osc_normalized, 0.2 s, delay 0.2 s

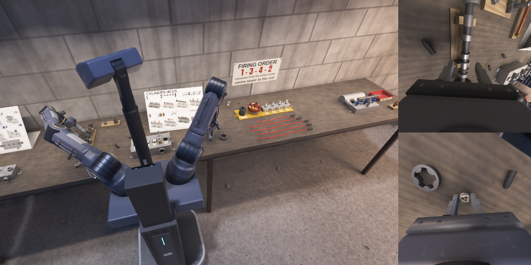R 368 -405 33, 0 0 -100, -49 87 0, 29. L 565 469 96, -1 -50 -87, 0 -87 50, 52. Base. Camera -635 -103 1037, 72 -16 -68, -23 -97 -2

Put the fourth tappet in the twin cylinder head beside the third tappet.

[-0.003, 0.003, 0.069, 0.000, 0.000, 0.000, 0.98, 0.000, 0.000, 0.000, 0.000, 0.000, 0.000, 0.06, 0.000, 0.000, 0.000]
